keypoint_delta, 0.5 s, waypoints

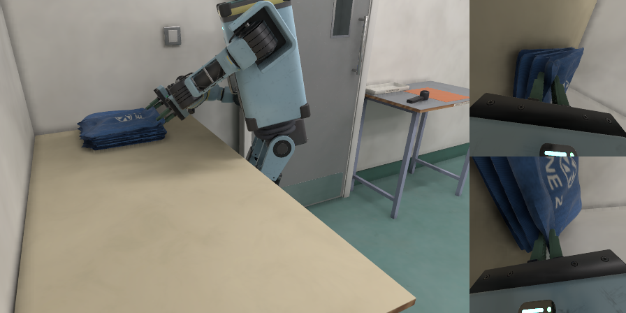R -425 488 1667, -77 52 -37, -47 -85 -23, 8. L -335 491 1489, -77 54 -35, -49 -84 -24, 16. Base. Camera 572, 0 41 91, 100 0 0

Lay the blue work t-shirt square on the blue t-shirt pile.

R497496499507510504495489498 L498496499493490497506511503 B500500500
